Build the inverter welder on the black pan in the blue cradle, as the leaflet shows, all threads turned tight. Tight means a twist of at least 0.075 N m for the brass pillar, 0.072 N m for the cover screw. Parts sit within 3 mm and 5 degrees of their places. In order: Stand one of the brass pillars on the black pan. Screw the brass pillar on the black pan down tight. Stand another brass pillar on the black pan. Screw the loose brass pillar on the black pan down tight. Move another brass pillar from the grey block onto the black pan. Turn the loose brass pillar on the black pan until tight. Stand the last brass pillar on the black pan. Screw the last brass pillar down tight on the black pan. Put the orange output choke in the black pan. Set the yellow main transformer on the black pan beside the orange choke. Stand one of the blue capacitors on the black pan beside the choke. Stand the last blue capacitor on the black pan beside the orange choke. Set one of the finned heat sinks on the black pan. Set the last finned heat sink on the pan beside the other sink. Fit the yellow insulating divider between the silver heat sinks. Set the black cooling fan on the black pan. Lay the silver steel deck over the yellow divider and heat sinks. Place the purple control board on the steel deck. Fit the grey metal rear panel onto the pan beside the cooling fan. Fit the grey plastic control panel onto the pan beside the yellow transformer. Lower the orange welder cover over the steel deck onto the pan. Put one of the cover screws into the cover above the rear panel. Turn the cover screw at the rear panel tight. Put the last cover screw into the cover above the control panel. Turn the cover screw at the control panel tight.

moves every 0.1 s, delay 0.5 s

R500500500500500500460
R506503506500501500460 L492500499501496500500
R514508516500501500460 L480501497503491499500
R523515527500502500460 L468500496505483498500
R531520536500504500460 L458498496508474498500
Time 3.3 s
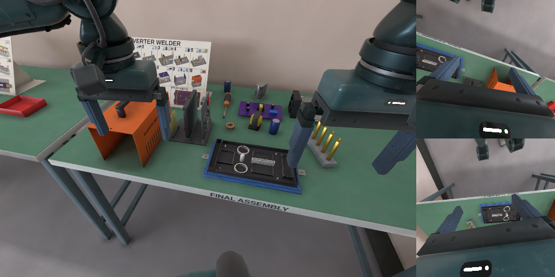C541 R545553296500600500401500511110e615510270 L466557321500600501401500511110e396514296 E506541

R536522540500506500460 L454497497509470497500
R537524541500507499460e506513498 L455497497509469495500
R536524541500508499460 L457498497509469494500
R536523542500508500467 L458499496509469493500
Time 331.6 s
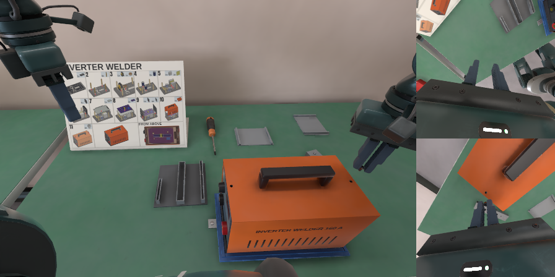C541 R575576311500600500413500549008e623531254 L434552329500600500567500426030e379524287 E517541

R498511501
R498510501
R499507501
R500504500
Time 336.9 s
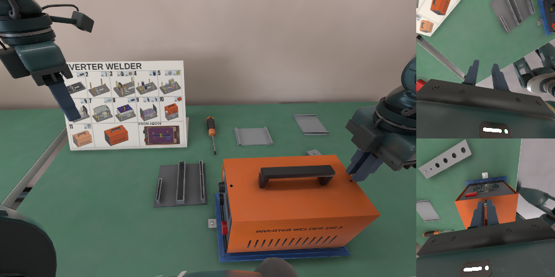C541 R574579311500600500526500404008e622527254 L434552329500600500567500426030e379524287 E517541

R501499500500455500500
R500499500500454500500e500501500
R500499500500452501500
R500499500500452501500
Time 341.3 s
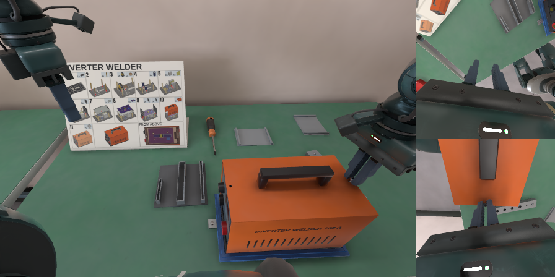C541 R574581311500600499491501600008e623533254 L435552329500600500567500426030e379524287 E517541

R500499500500554500500
R500499500500554500500
R500499500500555500500
R500499500500554499500e499493500
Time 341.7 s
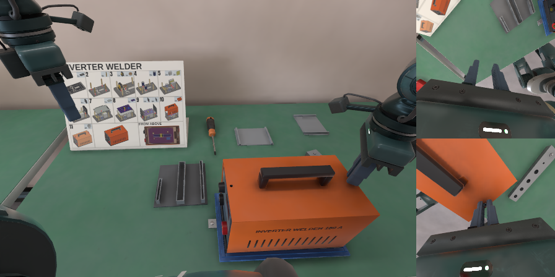C541 R574583311499600499567501574008e623533254 L434552329500600500567500426030e379524286 E517541

R500499500500554499500
R500499500500553499500
R500499500500554500500
R500499500500554500500
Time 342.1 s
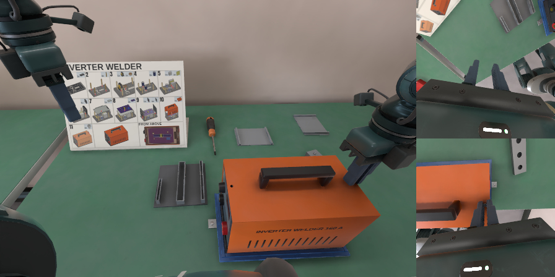C541 R574583311499600499600501502008e623532254 L434552329500600500567500426030e379524287 E517541

R500499500500554499500
R500499500500554499500e499494500
R500499500500554500500
R500499500500551500500
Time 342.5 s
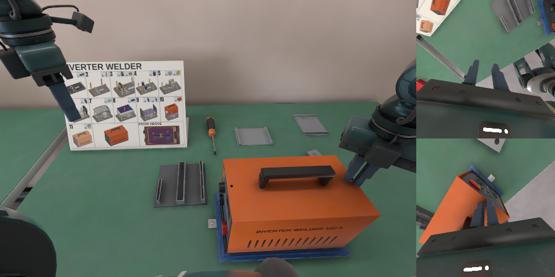C541 R574583311500600499570500429008e623530254 L434552329500600500567500426030e379524287 E517541

R500499500500532500500
R500499500500511500500
hold
hold
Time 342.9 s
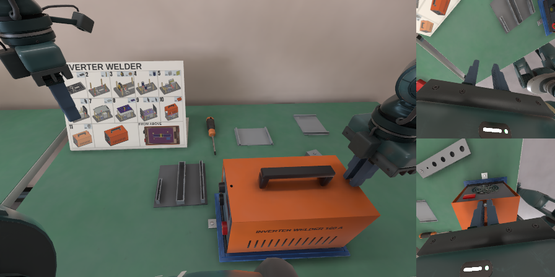C541 R574583311500600499496499400008e623529253 L434552329500600500567500426030e379524287 E517541

R500499500500500500510
R500499500500500500508
hold
hold
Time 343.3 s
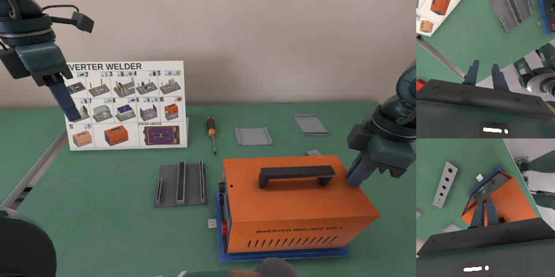C541 R574583311499600499458499409008e623529253 L434552329500600500567500426030e379524287 E517541

R500501500500487500500
R500501499500465500500
R500500499500449500500
R500500500500445500500e500500500
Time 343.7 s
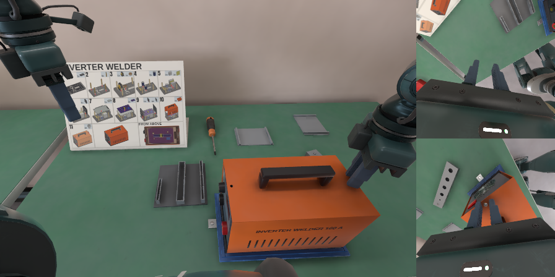C541 R574582311499600500458499409016e623528253 L435552329500600500567500426030e379524287 E517541

R500500500500444500500
R500500500500443500500
R500500500500444500500
R500500500500444500500
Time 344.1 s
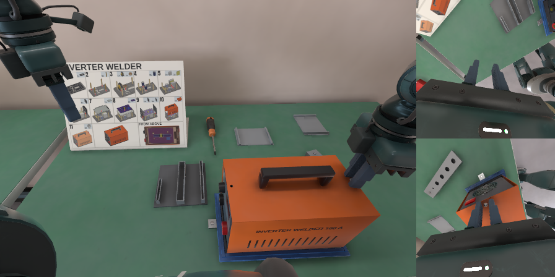C541 R574582311499600500502500400016e623530253 L434552329500600500567500426030e379524287 E517541

R500500500500443501500
R500501500500443501500e500501500
R500500500500444500500
R500499500500444500500
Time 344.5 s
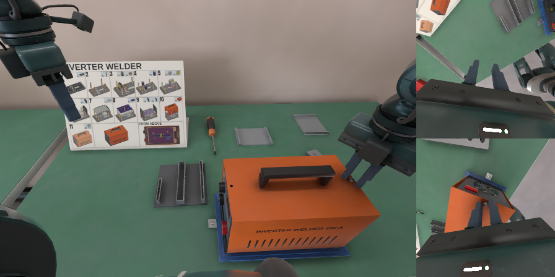C541 R574582310500600499576500436016e623530254 L434552329500600500567500426030e379524287 E517541

R500500500500444500500
R500500500500443501500
R500500500500443501500e500501500
R500500500500444500500
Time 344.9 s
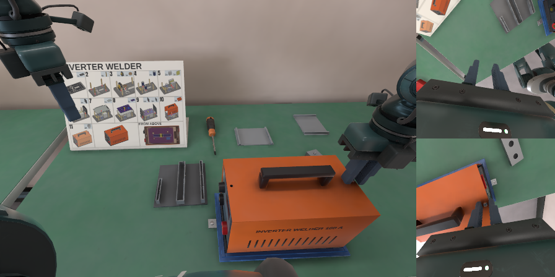C541 R574582311500600499599501515016e623531254 L434552329500600500567500426030e379524287 E517541

R500500500500444500500
R500500500500444501500
R500500500500443501500
R500500500500443500500e500499500
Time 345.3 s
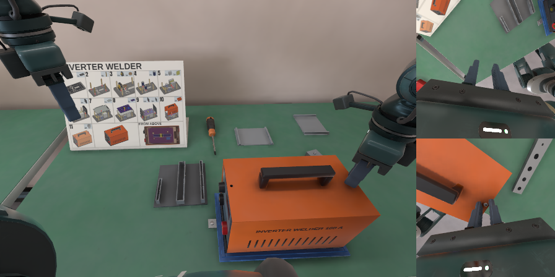C541 R574582311499600499553501584016e623533254 L434552329500600500567500426030e379524287 E517541

R500500500500443500500
R500500500500444500500
R500501500500444501500
R500500500500443501500
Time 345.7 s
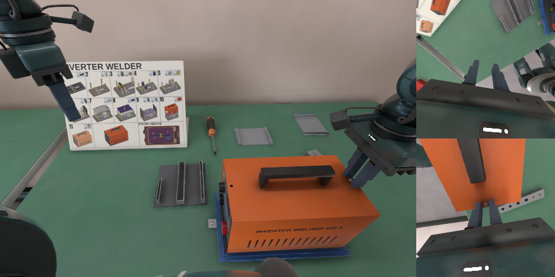C541 R574582311499600499472501596016e623534254 L434552329500600500567500426030e379524287 E517541

R500499500500444500500
R500500500500444500500e500499500
R500501500500456500484
R500500500500479500500
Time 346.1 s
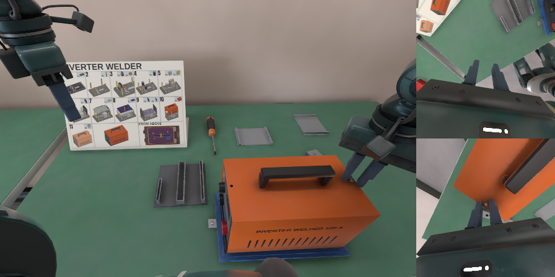C541 R574583311499600499409500542016e623535254 L434552329500600500567500426030e379524287 E517541

R500500500500495500500
hold
hold
hold
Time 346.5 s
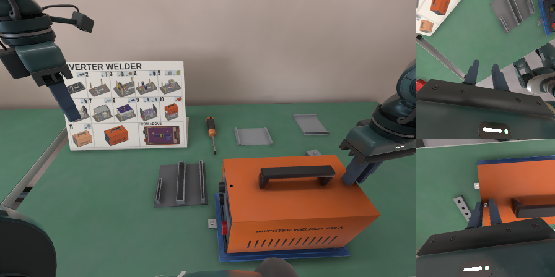C541 R574582311500600499406499466014e623535254 L434552329500600500567500426030e379524287 E517541

R500500500500513500500
R500500500500535500500
R500500500500551500500
R500500500500556500500
R500500500500556500500e500495499
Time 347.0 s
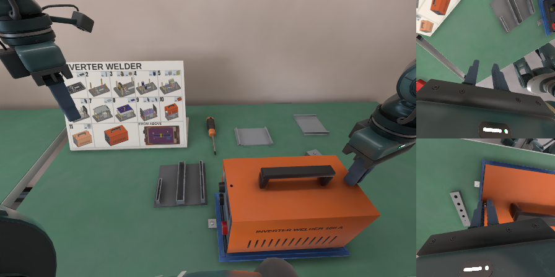C541 R574582311500600499408499462008e623536254 L434552329500600500567500426030e379524287 E517541

R500500500500556499500
R500500500500557499500
R500500500500557500500
R500500500500557500500
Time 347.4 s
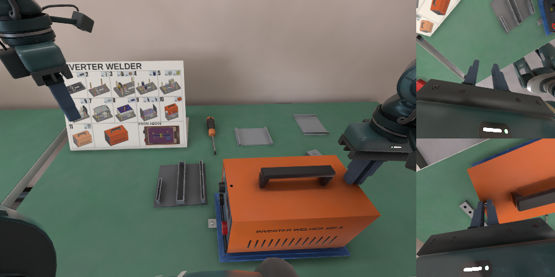C541 R574582311499600499404500527008e623536254 L434552329500600500567500426030e379524287 E517541

R500500500500557500500
R500500500500556499500e499495501
R500500500500556499500
R500500500500556500500
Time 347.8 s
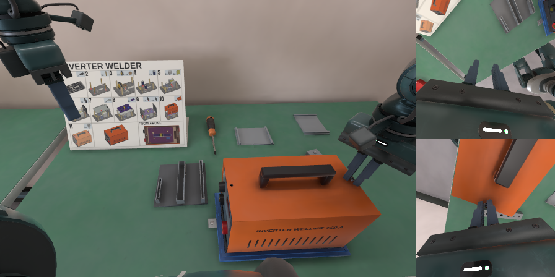C541 R574582311499600499457500590008e623534254 L434551329500600500567500426030e379524287 E517541

R501500500500557500500
R500500499499557500500e500494499
R500500499499557499500
R500500499500556499500
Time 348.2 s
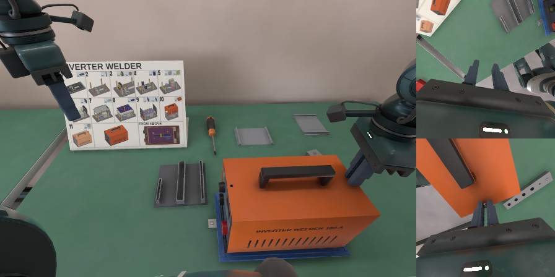C541 R574583311500600499539501592008e623533254 L435552329500600500567500426030e379524287 E517541

R500500500500556500500
R500500500500556500500
R500500500500557499500
R500500500500557499500
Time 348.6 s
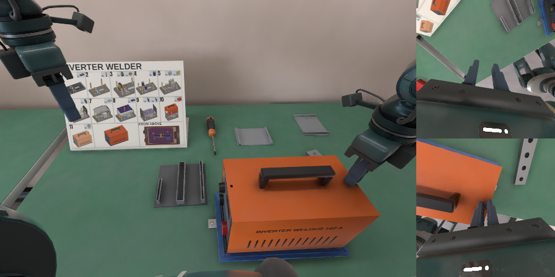C541 R574583311499600499595501530008e623532254 L434552329500600500567500426030e379524287 E517541

R500500500500556500500e499494500
R500500500500556500500
R500500500500556500500
R500500500500557500500
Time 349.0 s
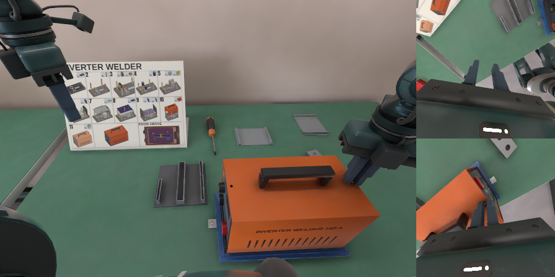C541 R574583311499600499591500458008e623531254 L434552329500600500567500426030e379524287 E517541

R500500500500557500500
R500500500499543500510
R500500500499521500508e499495500
hold
